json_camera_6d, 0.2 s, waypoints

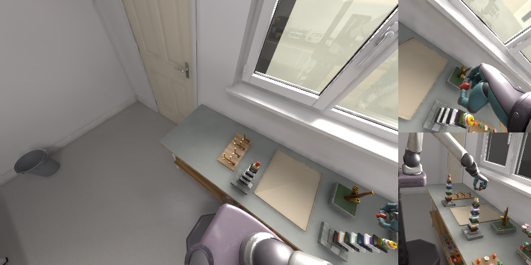R 706 332 520, 3 57 82, 66 -63 41, 6, tips 18 32 106, 18 60 108, 6 45 64, -10 42 57, -22 41 52. Base. Camera 932, 0 -60 -80
{"arm": {"position": [0.706, 0.332, 0.520], "rotation": [-0.750, -0.531, 0.396, 0.661, -0.626, 0.413], "gripper": 0.006, "thumb": [0.018, 0.032, 0.106], "index": [0.018, 0.060, 0.108], "middle": [0.006, 0.045, 0.064], "ring": [-0.010, 0.042, 0.057], "little": [-0.022, 0.041, 0.052]}, "base": [0.000, 0.000, 0.000]}

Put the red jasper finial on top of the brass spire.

{"arm": {"position": [0.717, 0.365, 0.467], "rotation": [-0.750, -0.533, 0.391, 0.661, -0.629, 0.409], "gripper": 0.002, "thumb": [0.017, 0.033, 0.106], "index": [0.019, 0.055, 0.106], "middle": [0.007, 0.045, 0.064], "ring": [-0.011, 0.043, 0.057], "little": [-0.021, 0.041, 0.052]}, "base": [0.000, 0.000, 0.000]}
